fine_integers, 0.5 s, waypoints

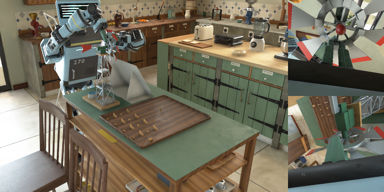R 651 -72 1323, 57 3 -82, -82 -6 -57, 0. L 652 -36 1316, 6 -100 1, 100 6 0, 12. Base. Camera 2234 -866 1692, -76 52 -40, 57 82 -1
65090,-7192,132254,-19312,18083,-5715,0,65198,-3596,131637,11620,12308,-11625,1217,0,0,0

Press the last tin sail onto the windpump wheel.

65076,-7121,132257,-19312,18081,-5717,0,65168,-3850,131653,11616,12311,-11620,16,9,9,2
